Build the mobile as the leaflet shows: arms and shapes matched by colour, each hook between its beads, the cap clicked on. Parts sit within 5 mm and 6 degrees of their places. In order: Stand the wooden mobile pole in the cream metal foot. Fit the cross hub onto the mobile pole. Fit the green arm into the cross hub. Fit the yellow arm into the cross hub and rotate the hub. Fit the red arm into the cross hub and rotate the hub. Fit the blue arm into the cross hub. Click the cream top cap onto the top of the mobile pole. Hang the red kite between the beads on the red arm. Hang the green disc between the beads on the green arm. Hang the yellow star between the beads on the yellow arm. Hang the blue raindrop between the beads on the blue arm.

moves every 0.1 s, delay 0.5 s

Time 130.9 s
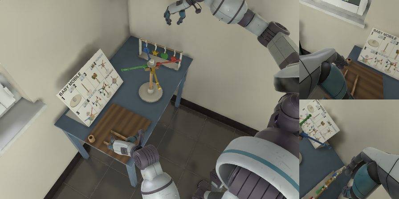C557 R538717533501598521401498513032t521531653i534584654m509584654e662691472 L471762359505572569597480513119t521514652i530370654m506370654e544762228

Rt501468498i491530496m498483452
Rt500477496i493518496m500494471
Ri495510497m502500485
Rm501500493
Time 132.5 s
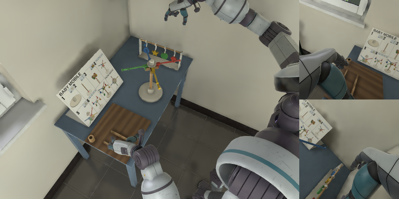C557 R541716533501599515406496534059t521505653i521614655m508554593e666691472 L471762359505572569597480513119t521514652i530370654m506370654e544762228

R506516499501516507500t500508500i501489500
R505516499500517506500t500508500i501489500
R505515499499517506500t500500499i500496500
R505515499499517506500t501511497i502486497m500500497e504509495
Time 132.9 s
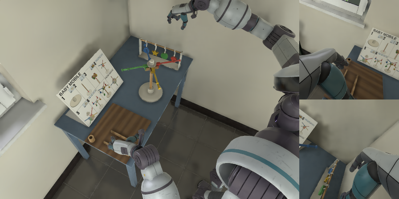C557 R543723533496599514418489556039t521518653i521602655m508554593e673695469 L471762359505572569597480513119t521514652i530370654m506370654e544762228

R505515499499517505500t500499500i500497500m501500500e502509496
R505515499498517505500t500501501i500498500m500500501
R505516499496517505500i499502501
R505515499496517505500t501513498i502487497m500500498
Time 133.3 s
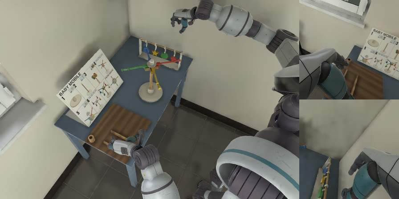C557 R545729532490598516436481575023t521528653i522589655m508554593e677700466 L471762359505572569597481513119t521514652i530370654m506370654e544762228

R505515500496516504500t500501500i500501500m500501500
R505515500495516504500t500499500m500500501
R505516499494516504500m500500501
R505516499494516504500
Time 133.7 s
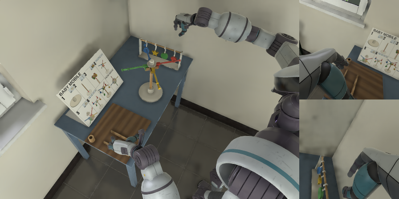C557 R547736532485598516459480589019t521530653i523584655m509554593e677704465 L471762359505572569597480513119t521514652i530370654m506370654e544762228

R505516500494516505500
R506518500494516505500
R506519499494517505500e493511496
R506520498495517505500
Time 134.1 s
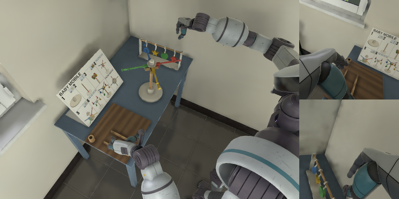C557 R549742532481597512483485597016t521533653i523583654m509555593e674710463 L471762359505572569597481513119t521514652i530370654m506370654e544762228

R507520499497517505500
R506521499499516504500
R505522498500515504500
R505521498500512503500
